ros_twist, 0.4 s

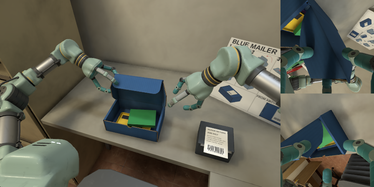R 520 -80 176, 8 56 -82, -86 -37 -34, 63, tips 0 -40 147, 35 20 147, -34 20 146. L 547 195 176, -1 -85 -53, 100 -5 6, 57, tips 0 37 146, 32 -17 147, -31 -19 146. Base. Camera 33 -134 615, 71 30 -64, 35 -94 -5

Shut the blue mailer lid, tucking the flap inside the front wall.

right_twist: {linear: {x: 0.073, y: 0.054, z: 0.039}, angular: {x: 0.53, y: 0.57, z: -0.14}}
right_gripper: {position: 0.064}
right_thumb: {thumb_x: 0.000, thumb_y: 0.000, thumb_z: 0.000}
right_index: {index_x: 0.000, index_y: 0.000, index_z: 0.000}
right_middle: {middle_x: 0.000, middle_y: 0.000, middle_z: 0.000}
left_twist: {linear: {x: 0.001, y: -0.001, z: 0.000}, angular: {x: 0.00, y: 0.00, z: 0.00}}
left_gripper: {position: 0.054}
left_thumb: {thumb_x: 0.000, thumb_y: 0.000, thumb_z: 0.000}
left_index: {index_x: -0.002, index_y: -0.001, index_z: 0.002}
left_middle: {middle_x: -0.001, middle_y: -0.002, middle_z: 0.002}
cmd_vel: {linear: {x: 0.000, y: 0.000}, angular: {z: 0.000}}
